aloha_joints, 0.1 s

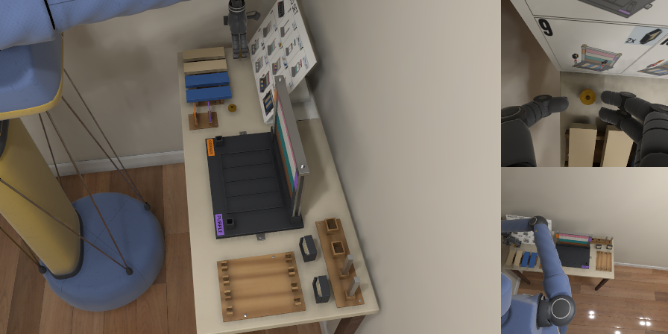R joints 85 -15 -121 65 -60 8 -92, 726 305 888, 0 0 -100, -8 -100 0, 48, tips 0 -36 159, 15 34 160, -15 34 160. Torso joints 908. Base. Camera 455 -1075 2066, 13 57 -81, 97 -22 0
[1.489, -0.266, -2.118, 1.135, -1.053, 0.136, -1.605, 0.32, 0.000, -0.036, 0.159, 0.015, 0.034, 0.160, -0.015, 0.034, 0.160, 0.908, 0.000, 0.000, 0.000]

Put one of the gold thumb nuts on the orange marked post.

[1.489, -0.261, -2.118, 1.141, -1.052, 0.133, -1.604, 0.32, 0.000, -0.036, 0.158, 0.015, 0.034, 0.160, -0.015, 0.034, 0.160, 0.908, 0.000, 0.000, 0.000]
